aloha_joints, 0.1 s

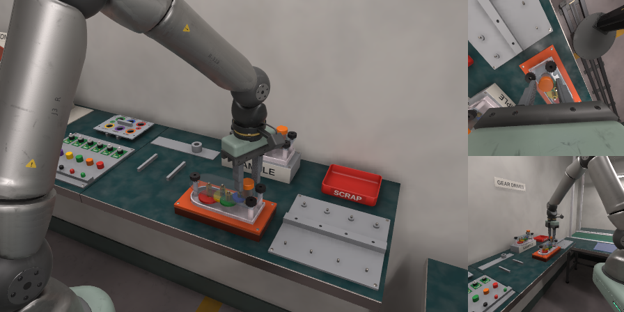R joints 43 23 -15 110 7 49 89, 309 -387 113, -1 0 -100, -50 87 0, 40. Torso joints 517. Base. Camera -342 -247 601, 83 -14 -54, -16 -99 0
[0.749, 0.399, -0.258, 1.914, 0.127, 0.847, 1.550, 0.36, 0.517, 0.000, 0.000, 0.000]

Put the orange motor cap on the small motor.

[0.748, 0.399, -0.258, 1.913, 0.126, 0.850, 1.551, 0.40, 0.517, 0.000, 0.000, 0.000]
